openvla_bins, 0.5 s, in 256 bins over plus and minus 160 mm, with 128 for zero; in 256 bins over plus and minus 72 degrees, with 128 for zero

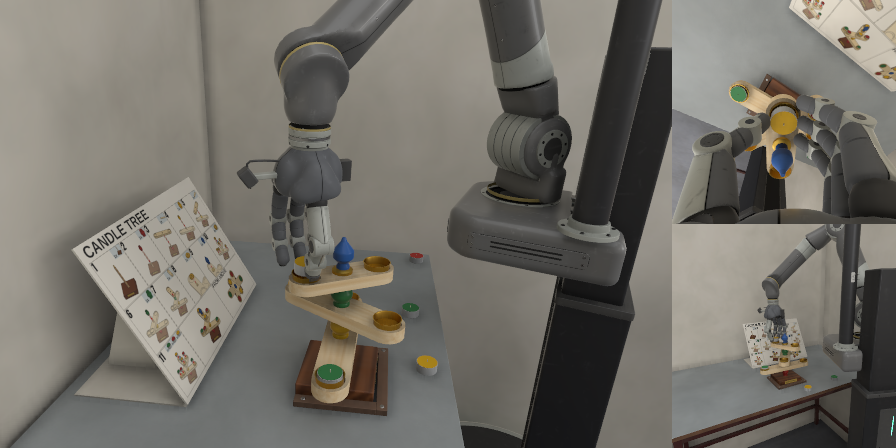R -46 51 731, -5 92 39, -38 -38 85, 35, tips 0 -30 176, 30 24 178, 0 28 178, -30 26 178. Base. Camera 544, 3 -94 -34

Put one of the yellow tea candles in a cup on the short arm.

128 134 130 128 128 128 51 128 128 128 128 128 128 128 128 128 128 128 128 128 128 128
